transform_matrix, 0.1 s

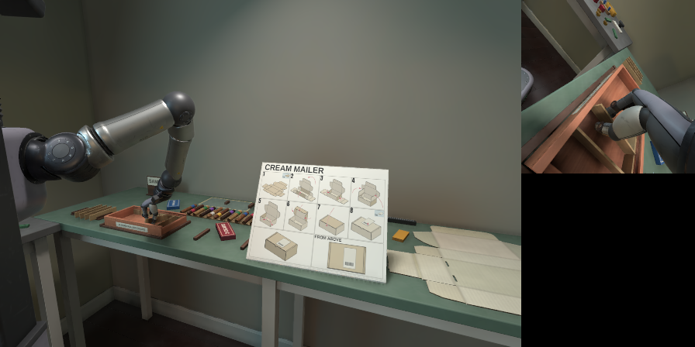R 369 -246 29, 1 0 -100, 49 87 0, 5, tips 12 28 104, 19 44 106, 6 47 104, -8 35 49. Base. Camera -627 -513 411, 97 -14 -20, -14 -99 1
matrix: -0.873 0.488 0.006 0.369 0.488 0.873 0.001 -0.246 -0.004 0.004 -1.000 0.029; gripper: 0.005; thumb: 0.012 0.028 0.104; index: 0.019 0.044 0.106; middle: 0.006 0.047 0.104; ring: -0.008 0.035 0.049
base: 0.000 0.000 0.000

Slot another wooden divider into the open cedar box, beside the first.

matrix: -0.873 0.488 0.006 0.369 0.488 0.873 0.002 -0.246 -0.005 0.004 -1.000 0.029; gripper: 0.006; thumb: 0.013 0.028 0.104; index: 0.019 0.050 0.107; middle: 0.006 0.048 0.104
